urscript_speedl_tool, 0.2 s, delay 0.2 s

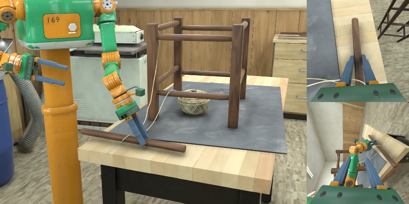R -307 251 1176, 97 25 -4, -25 97 1, 44. L -36 472 1133, 46 86 -22, -41 -1 -91, 24. Camera 499, 0 28 96, 100 1 0

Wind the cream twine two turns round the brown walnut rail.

speedl(in_tool([-0.042, 0.017, 0.135, -0.05, 0.05, 0.02]), a=5) # right
rq_move(115) # right
speedl(in_tool([0.033, 0.124, -0.161, -0.20, 0.02, -0.18]), a=5) # left
rq_move(255) # left
